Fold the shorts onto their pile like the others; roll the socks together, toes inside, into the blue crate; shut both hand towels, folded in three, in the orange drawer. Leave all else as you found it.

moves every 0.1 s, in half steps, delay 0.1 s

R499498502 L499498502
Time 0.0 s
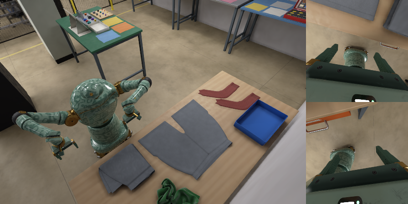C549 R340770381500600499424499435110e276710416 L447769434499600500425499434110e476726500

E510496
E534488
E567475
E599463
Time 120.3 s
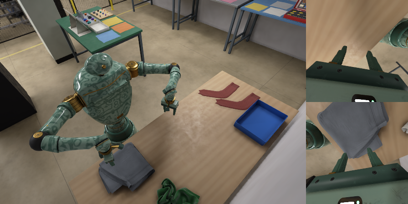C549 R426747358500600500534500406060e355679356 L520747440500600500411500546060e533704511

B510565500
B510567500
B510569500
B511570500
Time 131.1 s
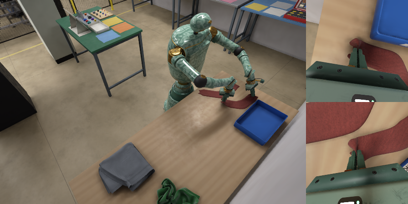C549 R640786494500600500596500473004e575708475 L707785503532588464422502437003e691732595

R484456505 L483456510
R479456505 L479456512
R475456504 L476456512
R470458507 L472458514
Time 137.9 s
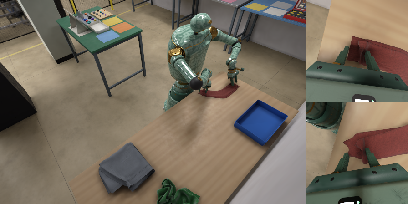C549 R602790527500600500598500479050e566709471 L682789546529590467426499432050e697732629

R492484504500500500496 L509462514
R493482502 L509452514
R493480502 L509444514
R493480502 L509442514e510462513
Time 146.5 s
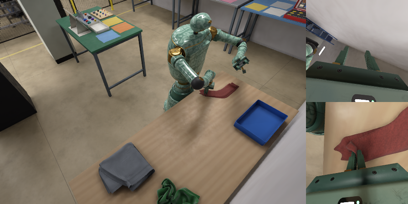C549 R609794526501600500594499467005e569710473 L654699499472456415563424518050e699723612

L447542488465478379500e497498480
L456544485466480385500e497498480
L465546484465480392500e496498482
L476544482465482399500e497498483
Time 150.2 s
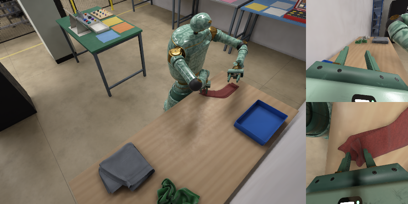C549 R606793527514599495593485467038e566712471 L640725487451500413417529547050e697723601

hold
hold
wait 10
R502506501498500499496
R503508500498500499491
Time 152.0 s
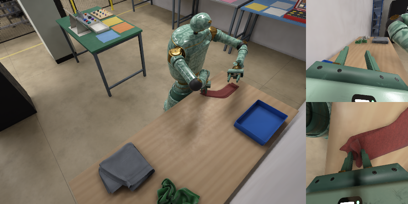C549 R606793527513599496593486467026e566712471 L640725487451500413417529547050e697723601

R505506496
R505506496498500499495
R505506496
R505506496500500497495
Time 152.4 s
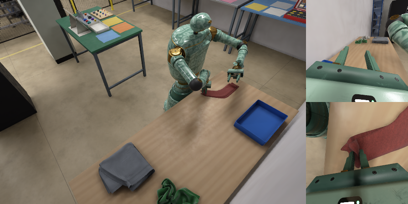C549 R607794527513599495593486467017e566712472 L640725487451500413417529547050e697723601

R507506498
R504506498500500500497
R504506498
R505506496498500499497
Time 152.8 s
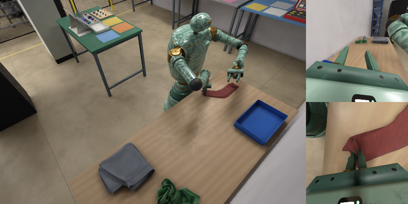C549 R608794527514599495593486467008e566712472 L640725487451500413417529547050e697723601

R505506496
R505506496
hold
R505506496
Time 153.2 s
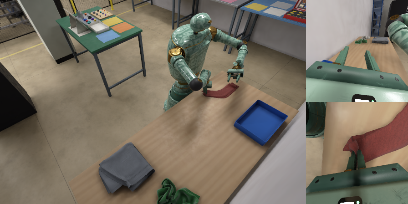C549 R609794526514599495593485467005e567712472 L640725487451500413417529547050e697723601

R504506498500500500490
hold
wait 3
R500502497
R501498496500500503500
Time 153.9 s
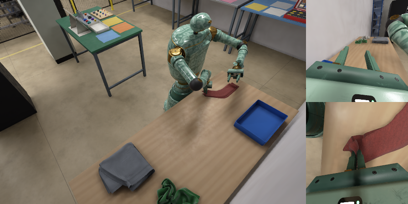C549 R609794526514599495593485467004e567712472 L640725487451500413417529547050e697723601

R505494494502500504500
R505486494501500506500
R503482492502500507500
R504478491502500507500
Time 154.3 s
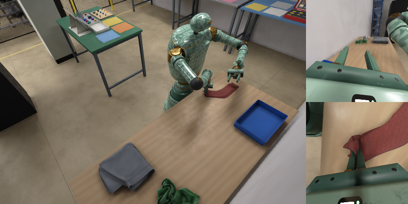C549 R610792525511599496594488467004e567710471 L640725487451500413417529547050e697723601

R506478489502500507500
R504478491501500508500
R506478492501500508500
R505478494502500507500
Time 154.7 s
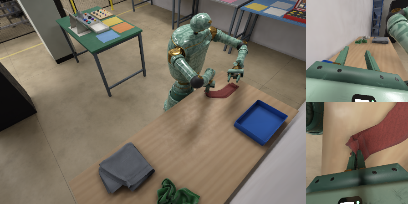C549 R611787523506600498594494467004e567706471 L640725487451500413417529547050e697723601

R505480494502500507500
R502482494502500507500
R504486495
R502490497500500503500
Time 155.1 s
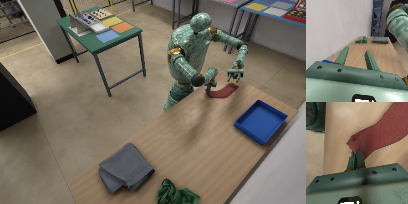C549 R612783521501600500594499467004e568702471 L640725487451500413417529547050e697723601

hold
R500498500
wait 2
R496494495
R497486488
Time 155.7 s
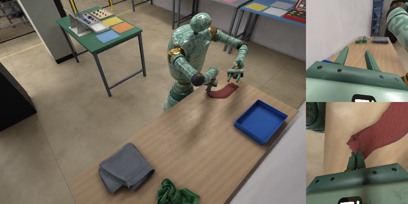C549 R613782521500600500594500467004e568700471 L640725487451500413417529547050e697723601

R495478479
R496470472
R495464466
R496460462
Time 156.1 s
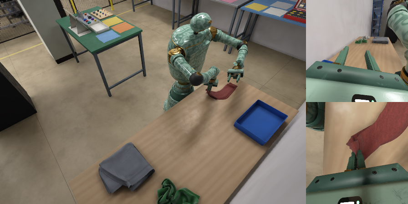C549 R612778517501600500594499467004e564697469 L640725487451500413417529547050e697723601

R497458460500500503500
R500458460
R501458461500502500500
R505458464
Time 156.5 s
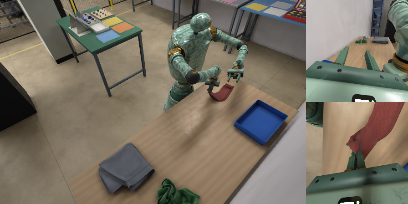C549 R611769508500600500594500467004e557691467 L640725487451500413417529547050e697723601

R506456465500504500500
R506456465499508502500
R506456465499508502500
R509454464500508500500
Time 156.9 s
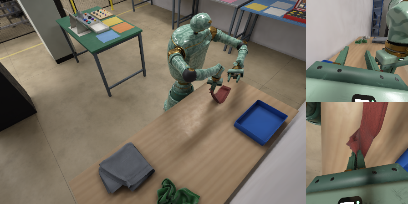C549 R612760500500600500593500464004e551685467 L640725487451500413417529547050e697723601

R512454464500508500500
R513456465500510500500
R513456465499510502500
R515454466499508502500
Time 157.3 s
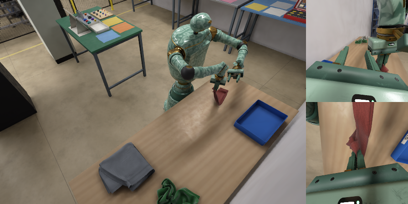C549 R615750492500600500591500458004e549680467 L640725487451500413417529547050e697723601

R517454467500508500500
R518456469500508500500
R521458471500508500500
R525456473
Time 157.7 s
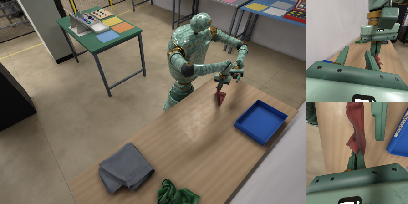C549 R618740485500600500588500453004e549676469 L640725487451500413417529547050e697723601

R526456475
R526456475
R528456476
R529458477
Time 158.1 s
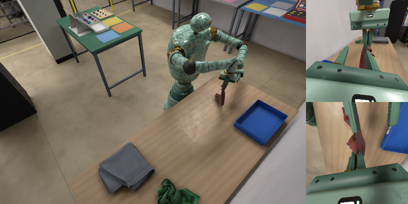C549 R624731479500600501587500451004e553672471 L640725487451500413417529547050e697723601

R530462480
R526468482
R520476487
R513482492
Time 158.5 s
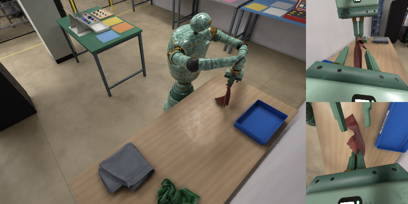C549 R630723474500600501587501451004e558669473 L640725487451500413417529547050e697723601

R507490498
hold
hold
R499500502500502500500
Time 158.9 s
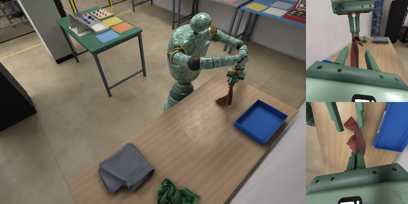C549 R632721473500600500587500451004e560669474 L640725487451500413417529547050e697723601

hold
hold
hold
hold
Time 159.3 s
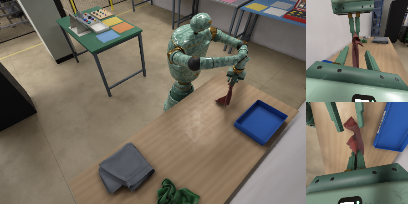C549 R632721473500600500587500451004e560669474 L640725487451500413417529547050e697723601

hold
hold
hold
hold
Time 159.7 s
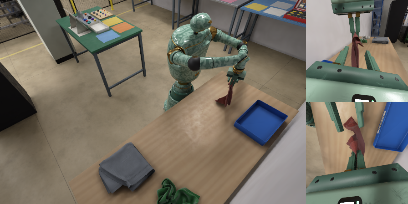C549 R632721473500600500587500451004e560669474 L640725487451500413417529547050e697723601

hold
hold
hold
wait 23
R502498504
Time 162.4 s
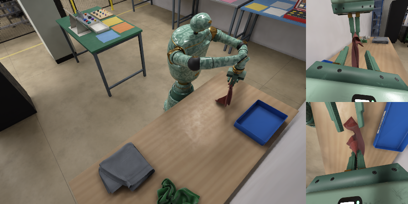C549 R632721473500600500587500451004e560669474 L640725487451500413417529547050e697723601

R504498508
R507498515
R509498522
R512498524
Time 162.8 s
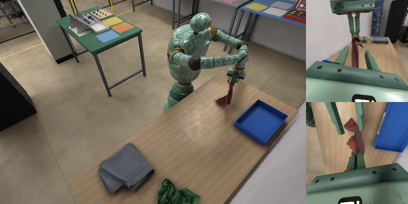C549 R633721475500600500587500451004e561668475 L640725487451500413417529547050e697723601

R514500525
R514500528
R514500528
R514498528
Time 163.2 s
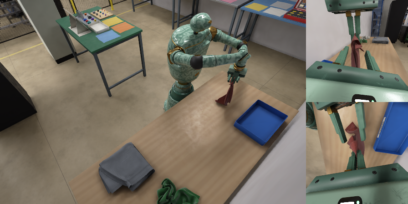C549 R637721481500600500587500451004e564668476 L640725487451500413417529547050e697723601

R514498528
R514498528
R514500528
R512500524
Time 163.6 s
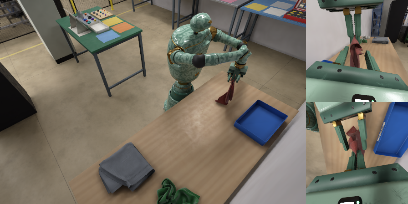C549 R640721487500600500587500451004e568667478 L640725487451500413417529547050e697723601

R509498522
R508498516
R506498512
hold
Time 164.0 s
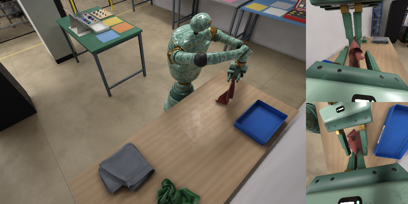C549 R642721490500600500587500451004e571666480 L640725487451500413417529547050e697723601

hold
hold
hold
hold
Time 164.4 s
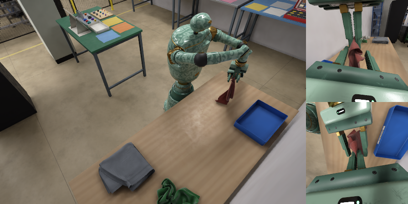C549 R642721491500600501587500451004e571666481 L640725487451500413417529547050e697723601

L499500502500500500475
hold
hold
hold
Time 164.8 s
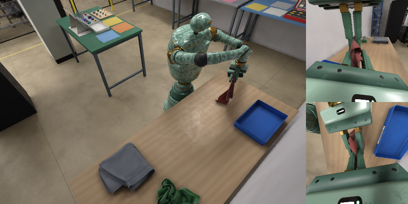C549 R642721491500600501587500451004e571666481 L640725487451500413417529547025e697723601

L499498502500500500475
hold
R502496497497500498500 L490500503
hold
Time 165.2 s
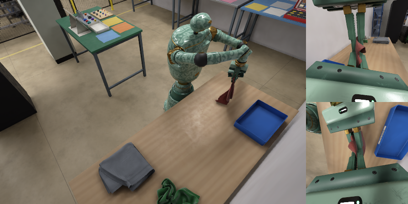C549 R642721491499600501587501451004e571666481 L641725487451500413416528547006e697723601

hold
hold
hold
hold
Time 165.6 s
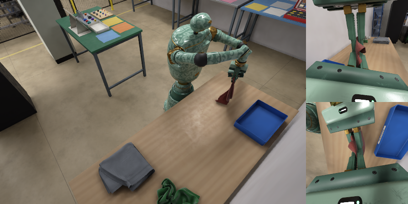C549 R642721491499600501587501451004e571666481 L641725487452500413416528547006e697723601

hold
hold
hold
hold
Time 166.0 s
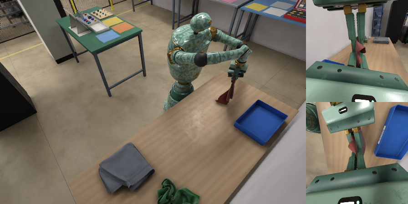C549 R642721491499600501587501451004e571666481 L641725487452500413416528547006e697723601

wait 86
R503496500498500499510
R503496500498500499509
hold
hold
hold
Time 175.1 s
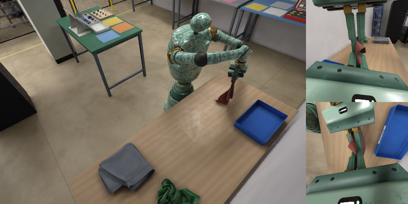C549 R642721491499600500587501451004e571666481 L641725487451500413416528547006e697723601

hold
R501496498500500497511
R501494498
R500492500500500500508
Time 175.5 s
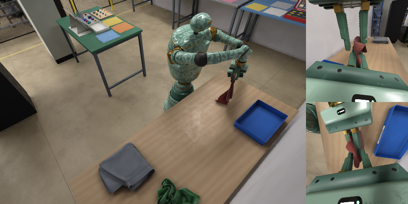C549 R642720491500600500587500451025e571666481 L640725487451500413417529547006e697723601

R499486502
R497478500500500500506
R495464496
R494454491500500500506
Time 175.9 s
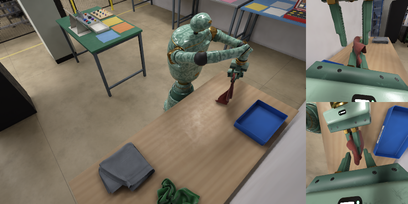C549 R642717491500600500587500451039e571665481 L640725487451500413417529547006e697723601

R494456488
R491468486500500500506
R485484479
R481494469500500500506
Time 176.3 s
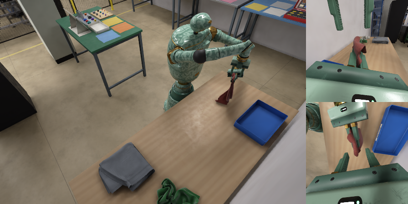C549 R641709488500600500587500451051e569661482 L640725487451500413417529547006e697723601

R475500459
R471500449500500500506e469502485
R464502438
R460502433500500500505
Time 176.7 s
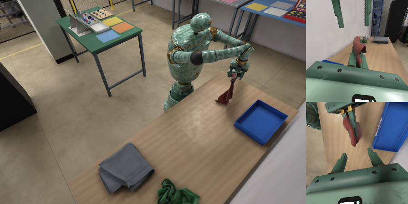C549 R635709478500600500587500451063e564662479 L640725487451500413417529547006e697723601

R460502433
R464502438
R473502453
R481502469
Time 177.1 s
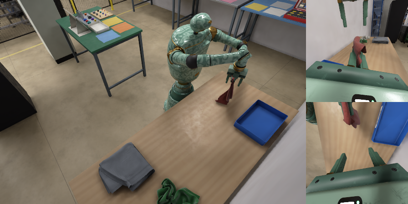C549 R627710464500600501587500451068e557665475 L640725487451500413417529547006e697723601

R491500486
R497500498499500502503
hold
R500498503
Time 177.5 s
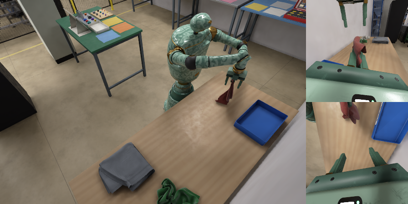C549 R625710461500600500587501451071e555666474 L640725487451500413417529547006e697723601

hold
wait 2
L499498502500500503500
L499498502504500511500
L499500502514500525500
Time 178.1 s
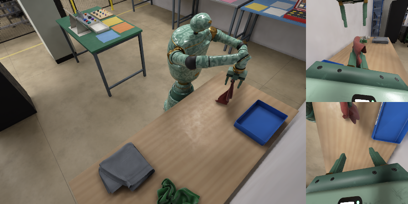C549 R625710461499600500587501451071e556666474 L640725487451500413417528547006e697723601

L500500500525500541500
L500500500534500558500
L499498502542500571500
L499498502550502584500
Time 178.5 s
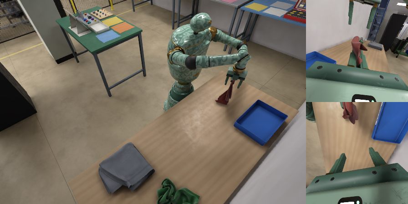C549 R625710461499600500587501451071e556666474 L640725487451500413413495549006e697723601

L499498502556500596500
L500500500563498606500
L497500500567500614500
L497498500571498619500
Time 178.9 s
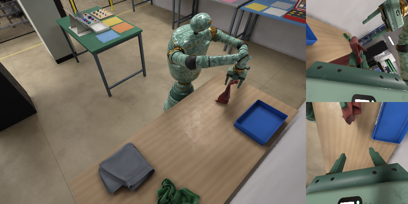C549 R625710461499600500587501451071e556666474 L640725487450502413444423531006e697722601

L500498500575498625500e500496500
L499500502575498627500e501486498
L502500501575496625500
L499500502573496621500
